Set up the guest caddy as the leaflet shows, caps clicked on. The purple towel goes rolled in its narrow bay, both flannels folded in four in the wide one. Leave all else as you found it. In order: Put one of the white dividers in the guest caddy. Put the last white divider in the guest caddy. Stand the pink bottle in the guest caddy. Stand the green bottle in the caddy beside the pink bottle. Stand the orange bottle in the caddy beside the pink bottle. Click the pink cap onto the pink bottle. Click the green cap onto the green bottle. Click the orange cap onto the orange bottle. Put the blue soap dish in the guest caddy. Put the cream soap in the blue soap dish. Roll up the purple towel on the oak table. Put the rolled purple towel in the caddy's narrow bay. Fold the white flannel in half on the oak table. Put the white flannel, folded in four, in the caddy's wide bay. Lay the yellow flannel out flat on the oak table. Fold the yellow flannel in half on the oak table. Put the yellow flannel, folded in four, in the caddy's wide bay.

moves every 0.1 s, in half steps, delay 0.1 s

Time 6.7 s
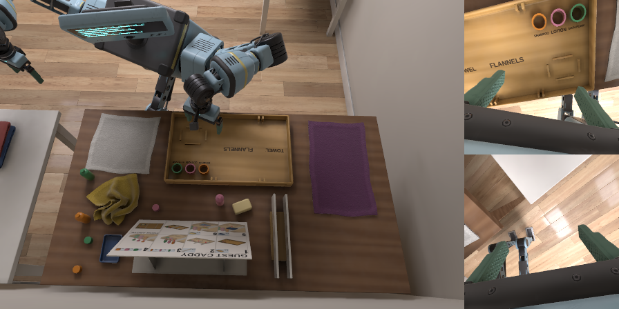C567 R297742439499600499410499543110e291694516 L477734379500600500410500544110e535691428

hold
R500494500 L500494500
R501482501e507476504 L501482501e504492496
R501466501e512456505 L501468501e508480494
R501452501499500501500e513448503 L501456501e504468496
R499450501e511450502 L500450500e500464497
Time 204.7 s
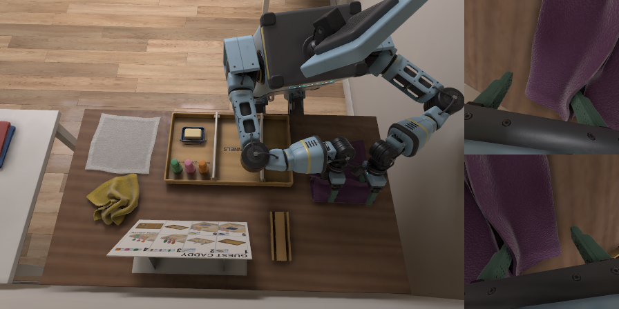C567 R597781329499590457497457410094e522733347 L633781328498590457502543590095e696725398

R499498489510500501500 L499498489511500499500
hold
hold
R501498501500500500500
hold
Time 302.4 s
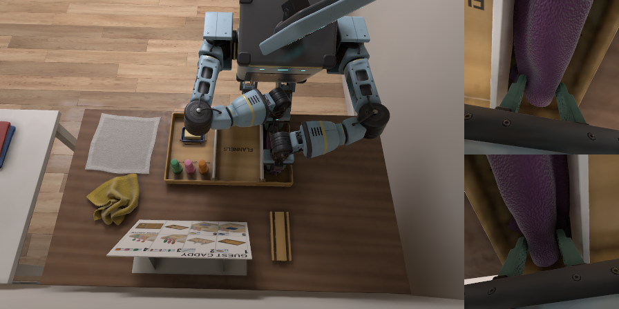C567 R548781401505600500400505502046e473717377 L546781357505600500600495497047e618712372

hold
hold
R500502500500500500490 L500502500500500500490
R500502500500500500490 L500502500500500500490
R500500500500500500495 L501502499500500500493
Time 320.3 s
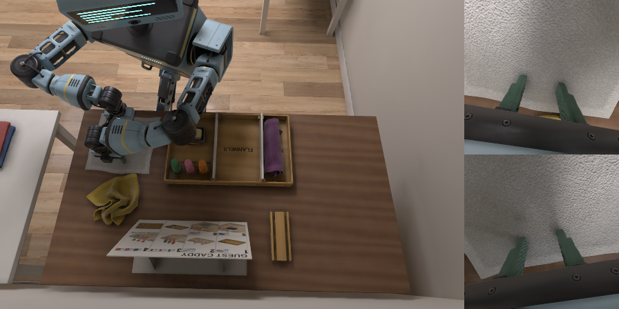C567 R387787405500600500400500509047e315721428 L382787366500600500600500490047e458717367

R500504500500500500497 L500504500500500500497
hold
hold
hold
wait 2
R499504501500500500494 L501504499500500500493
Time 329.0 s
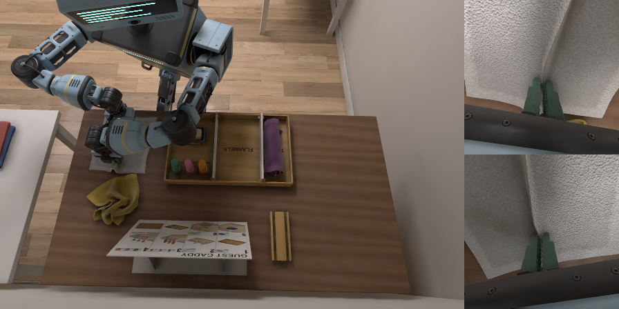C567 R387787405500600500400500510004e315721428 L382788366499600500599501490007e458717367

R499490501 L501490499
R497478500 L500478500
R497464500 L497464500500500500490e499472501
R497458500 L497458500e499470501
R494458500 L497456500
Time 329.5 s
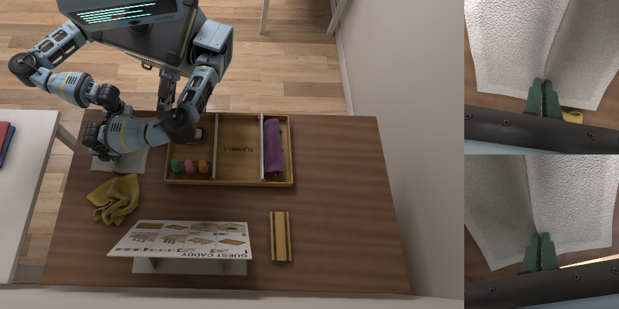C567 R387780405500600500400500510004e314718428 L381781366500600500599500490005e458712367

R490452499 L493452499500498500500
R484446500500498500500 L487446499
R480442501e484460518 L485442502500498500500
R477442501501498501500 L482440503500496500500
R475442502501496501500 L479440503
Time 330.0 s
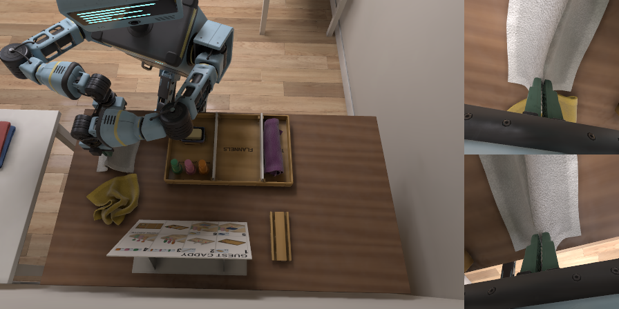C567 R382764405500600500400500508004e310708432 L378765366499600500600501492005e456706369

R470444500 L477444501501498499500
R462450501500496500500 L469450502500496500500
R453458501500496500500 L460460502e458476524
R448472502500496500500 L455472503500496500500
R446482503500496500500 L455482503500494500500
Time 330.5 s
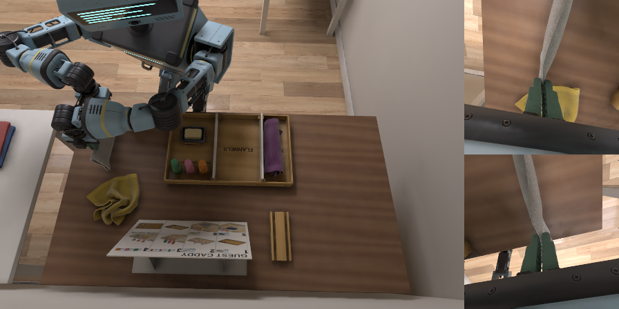C567 R372753406500600500400500505004e305704439 L370754367500600500600500495004e449701373

R458490503501496501500 L465490501
R475494502 L479494500
R490496499 L490496499
hold
hold
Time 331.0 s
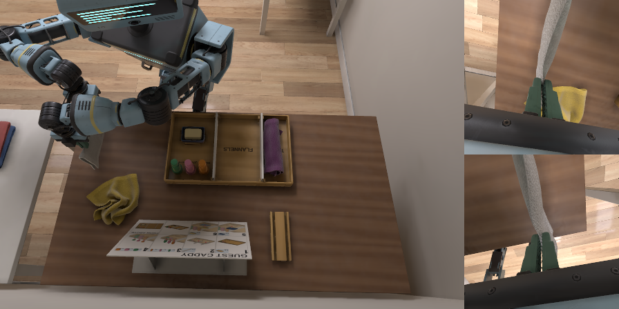C567 R364750406500600500400500503004e299704446 L363751367500600500600500497004e440700378

hold
hold
hold
hold
hold
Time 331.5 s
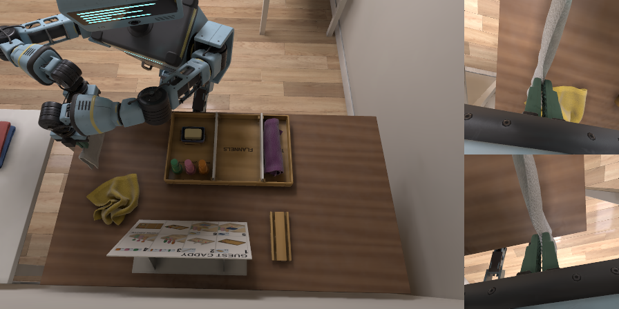C567 R364750406500600500400500503004e299704446 L363751367500600500600500497004e440700378

hold
hold
hold
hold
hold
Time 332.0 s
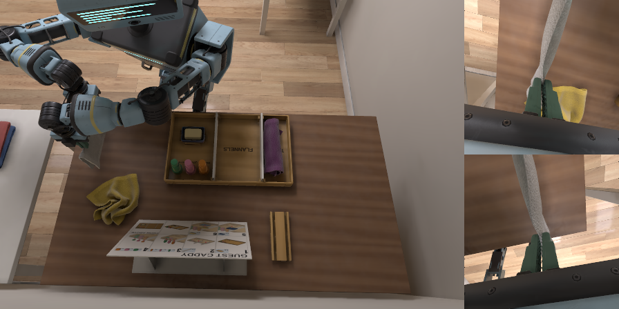C567 R364750406500600500400500503004e299704446 L363751367500600500600500497004e440700378

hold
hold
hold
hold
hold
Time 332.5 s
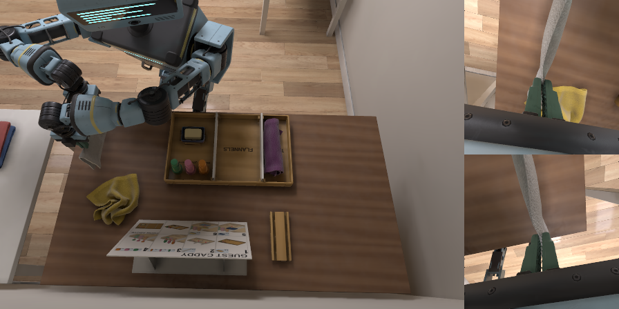C567 R364750406500600500400500503004e299704446 L363751367500600500600500497004e440700378

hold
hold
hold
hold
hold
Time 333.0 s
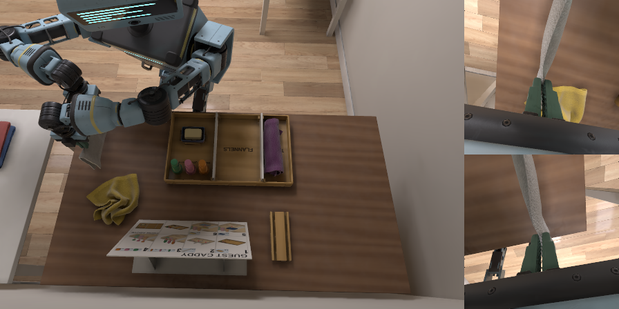C567 R364750406500600500400500503004e299704446 L363751367500600500600500497004e440700378

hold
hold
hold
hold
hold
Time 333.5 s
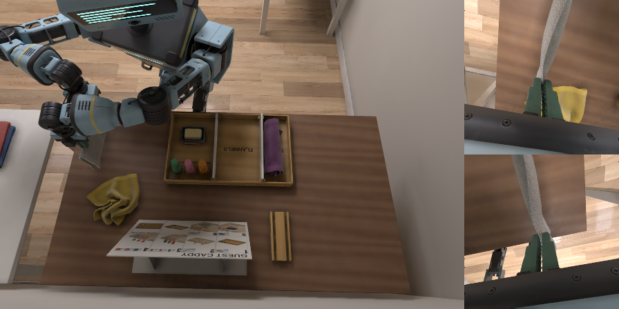C567 R364750406500600500400500503004e299704446 L363751367500600500600500497004e440700378

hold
R506506500499498501500 L506504500500498503500
R513512501500498506500 L514510499500498506500
R525518498501500511500 L527520497501500508500
R534526498500500516500 L535528496499500513500
R538532499500500516500e542494452 L540532498501500517500
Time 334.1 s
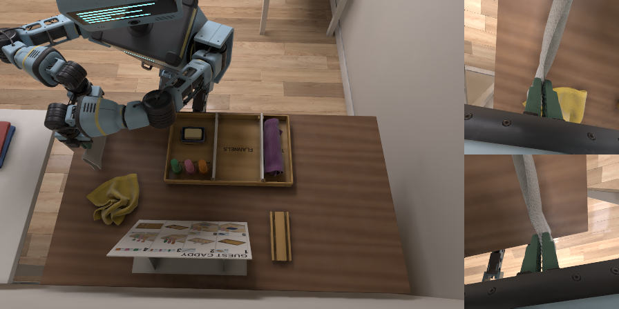C567 R367753406496600500400496503004e302704442 L366754367496600500600504497004e446701374

R540534500501500517500e551494449 L541534499501500517500e574514464
R538534499501500517500e555498447 L541536499501500517500e572514470
R538536499500500518500e555502450 L538536499501500517500
R538538499500500518500e559504451 L537538498501500517500
R537536498500498518500 L538538496500500518500
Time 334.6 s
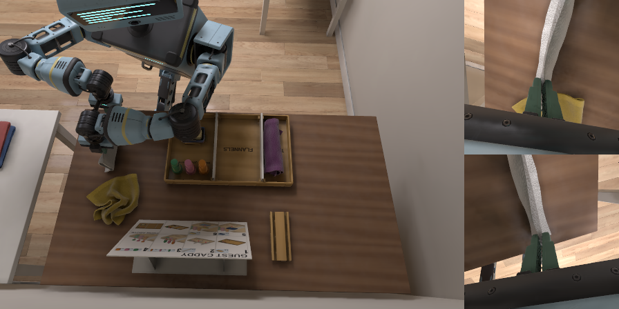C567 R379764406478597501403478503004e320704425 L378764367478598501598522497004e470708365

R537534498500498518500 L538536496501500520500
R538536499501500520500 L540538498501500520500
R537536498501500520500e572502464 L537536498500500518500
R535536499500500518500e580486470 L538538499500500518500
R537536501500500518500e581492472 L540538498501500520500
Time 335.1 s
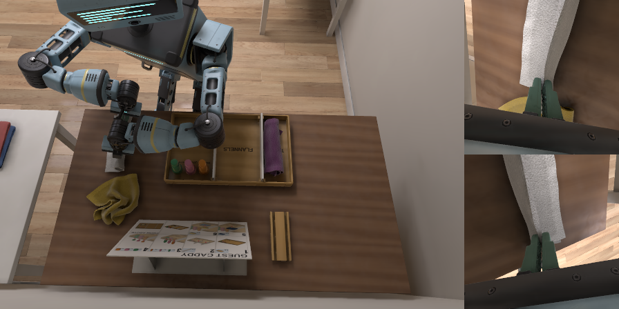C567 R390774405461592501408461502004e340704415 L389774366461592501592539497004e489717363

R538534499500500518500 L540538498500500518500
R537532498500500516500 L537534498500500516500
R534530498499500513500 L534532498501500514500
R527524500501500508500 L527524500501500511500
R516514500500500506500 L518516500
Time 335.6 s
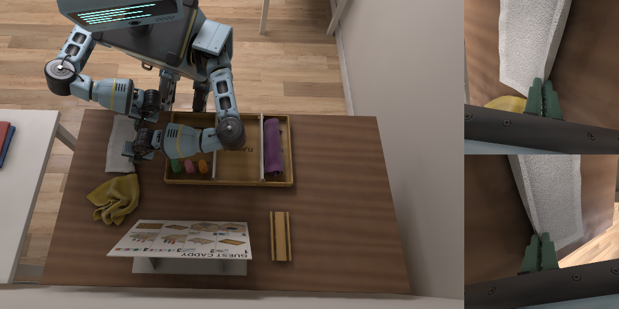C567 R399782405448586501414448503004e356708410 L398783366448585501585552498004e503724365

R506506500500500503500 L507508498500500503500
hold
hold
hold
R500498500500500500514 L500496500500500500514
R500494500500500500524 L500494500500500500524
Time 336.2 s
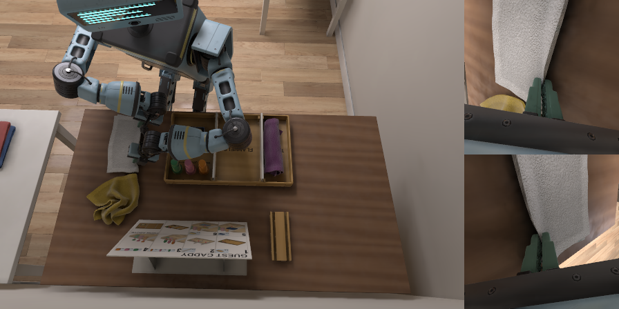C567 R401784405446584501416446502004e360710410 L400785366445584502584555498004e507726366

R500492500 L500494500
R500494500 L500494500
R500496500
L500498500
hold
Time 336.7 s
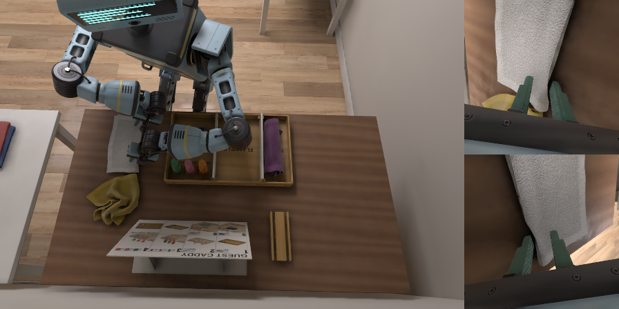C567 R401783405446584501416446502028e360709410 L400784366445584502584555498028e507725366

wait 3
R503496500500500500503 L503496500499500499503
R508488499 L508488499500500497500
R514478499500500497500 L514478499501500496500e507478501
R517472499501498493525 L518472500500498494525
R510468498502494489500 L518466500502494491500
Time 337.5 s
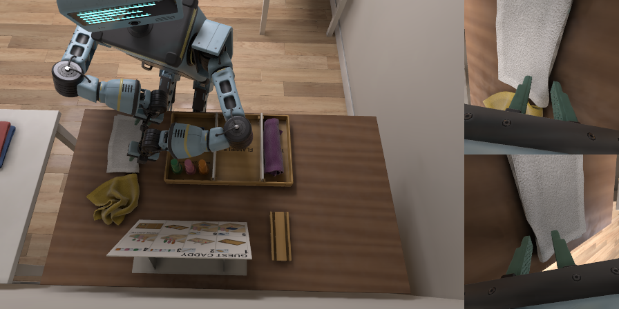C567 R404779405447585501415447502038e360707410 L403780366447585501585553498038e509721367

R499468499503488487500 L517466502506488487500
R486472498505482486500 L510472504509482487500
R474480496506478484500 L503478505510480485500
R470482495506476484500 L502480504512478484500
R469482496506474484500 L500480503510478485500
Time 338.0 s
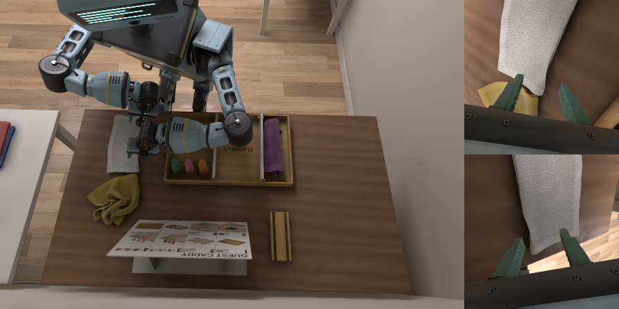C567 R402772404458591498410458489056e350704412 L406773366457590501590543512056e507716366

R470482498506474484500 L500482506512478487500
R470482498508476485500e442492523 L502480504512476487500
R470482498508476485500e442492526 L503480505510478485500
R471482496506476484500 L503482505510478485500
R473486495506476484500 L501486508511476488500
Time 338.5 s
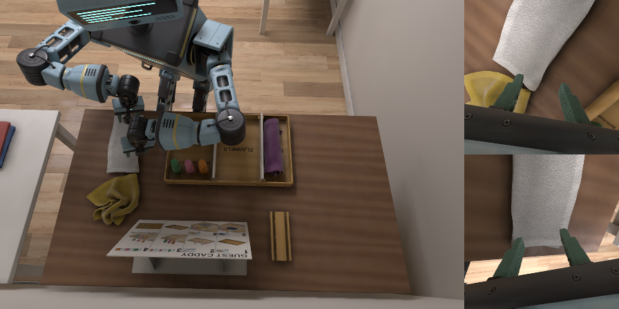C567 R392766403474597495411475462056e330702420 L407767368471596503589526538056e499710365

R475488492506474487500 L499488510509474490500
R480492490504474490500 L498492511507474493500
R482496487502474491500 L497496513507474495500e490484499
R485498484502472491500 L498498514505474497500
R485500484502472491500 L497498516504472498500
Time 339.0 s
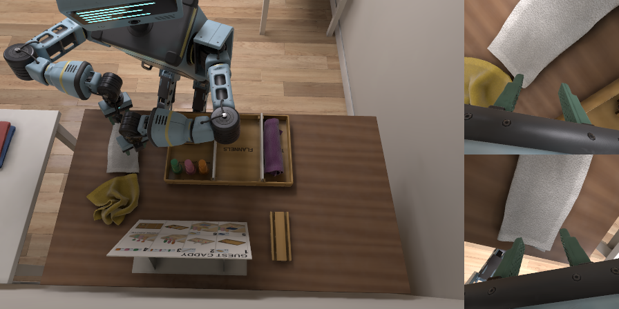C567 R386764401486599494420485442056e320704425 L406765370477597504580516558056e496707365

R485500484499472492500 L495500517504472498500
R485502484499472492500 L495500517505472497500
R485500484501472490500e478504518 L495500514505472497500
R485500484502472491500 L497500516504472498500
R485500484501472493500 L497500516504472498500
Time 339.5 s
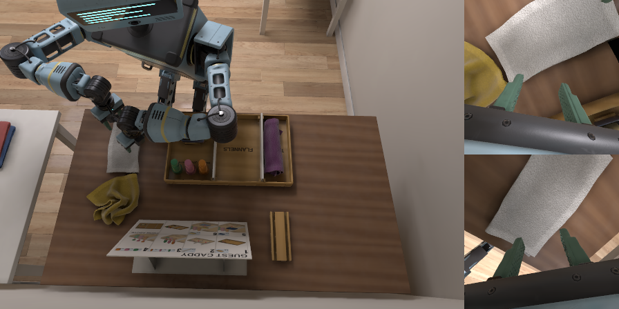C567 R382764396496600493438492422056e313707430 L405765375478598503561511578056e494705365

R486502485499472492500 L497500516504474498500
R485500484501472490500 L495500517504474498500
R485500484502472491500 L495500517504472498500
R486500485501472493500 L497500516505472497500
R486500485499472492500 L497500516505472497500
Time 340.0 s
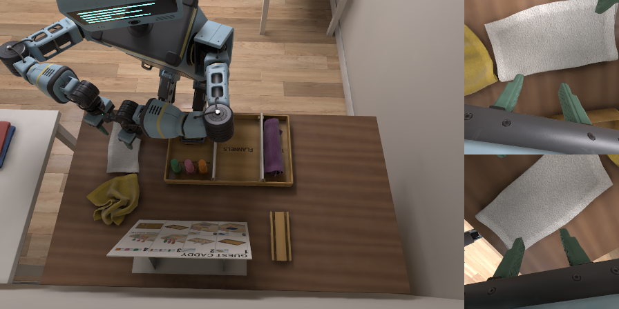C567 R377764391506600495463497407056e308711434 L404765380480598501536506593056e491703365

R485500484499470492500 L495500517504472498500e487486502
R485500484501472493500 L497500516504472498500
R486498485502472491500 L497500516504474498500
R488498487501474493500 L497500516504476498500
R490500491500482494500 L496500510504482498500
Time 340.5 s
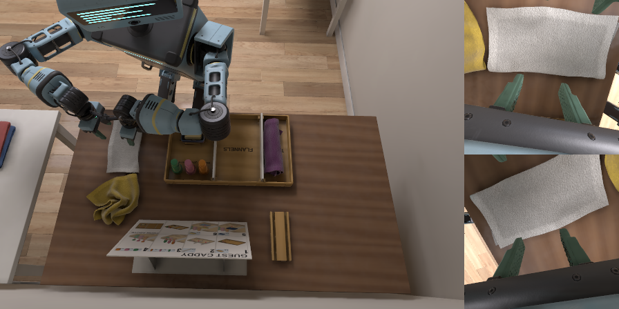C567 R373764387515599498490500401056e305715436 L403765384482598500510502599056e487701365

R494500495500490497500 L498500506501488499500
R497500497 L500500503
R500500500500498500500
hold
hold
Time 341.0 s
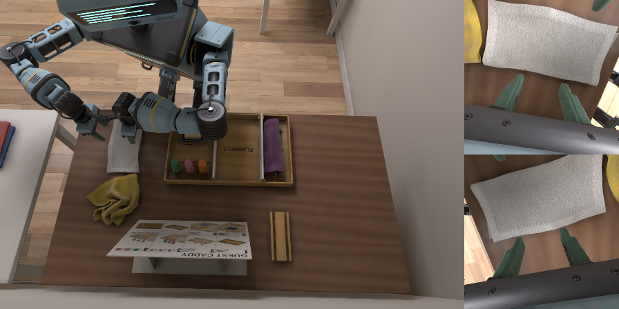C567 R372764386517599500497500400056e305715437 L403765386483598500503501600056e486701365

R501508499501500499503 L497508500
R506518500500500497500e500504500 L493518502501500501500
R508534499 L486534504500500503500
R511546499498500496500 L482546503499500504500
R514554499500500494500 L479554503500500506500
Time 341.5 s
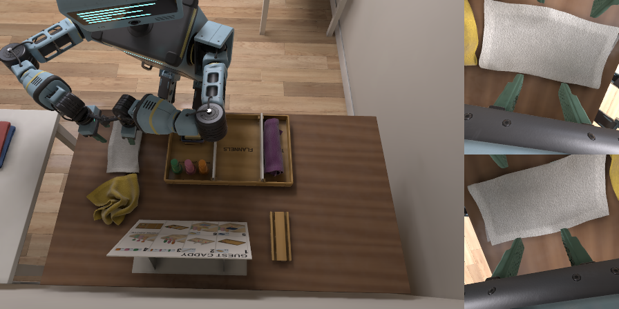C567 R373768386518598499497500400059e305717437 L401769386482598500503500600056e485703364

R513552501500500494500 L479554503e479528497
R513548501 L482550503500500503500e484524497
R508540499500500497500 L486540504500500503500e489520498
R506528500 L493528502500500503500
R503520500 L497520500
